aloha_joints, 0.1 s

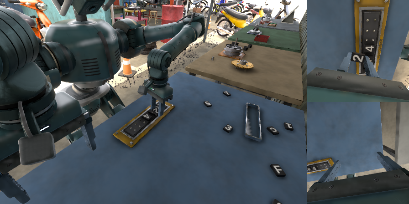R joints 123 64 -102 102 -72 104 -141, 417 -329 212, 0 1 -100, 0 -100 -1, 110. L joints 107 24 -103 115 -79 78 -15, 358 44 71, 0 0 -100, -97 23 0, 38. Torso joints 262. Base. Camera 635 -359 468, -48 65 -59, 79 61 3
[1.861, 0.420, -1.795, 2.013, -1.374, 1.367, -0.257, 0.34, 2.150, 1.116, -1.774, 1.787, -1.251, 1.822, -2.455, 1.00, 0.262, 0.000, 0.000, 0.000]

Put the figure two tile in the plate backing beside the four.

[1.861, 0.304, -1.806, 2.042, -1.377, 1.317, 0.071, 0.29, 2.151, 1.115, -1.773, 1.786, -1.250, 1.822, -2.455, 1.00, 0.261, 0.000, 0.000, 0.000]
